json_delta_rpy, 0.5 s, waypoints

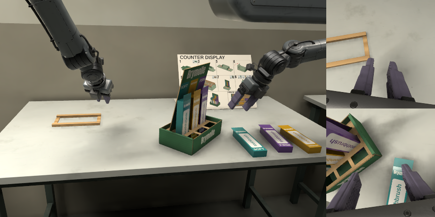R 276 -86 139, 33 35 -88, 33 -91 -24, 74. L 392 438 146, 68 -13 -72, -33 -93 -14, 26. Base. Camera -641 396 481, 92 -18 -34, -18 -98 3

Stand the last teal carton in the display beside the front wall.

{"right": {"position": {"x": -49.8, "y": -27.0, "z": -66.0}, "rotation": {"roll": -21.6, "pitch": 19.4, "yaw": -19.6}}, "left": {"position": {"x": 0.2, "y": 0.2, "z": 0.2}}, "base": {"forward": -0.1, "left": 0.0, "turn_left": 0.0}}
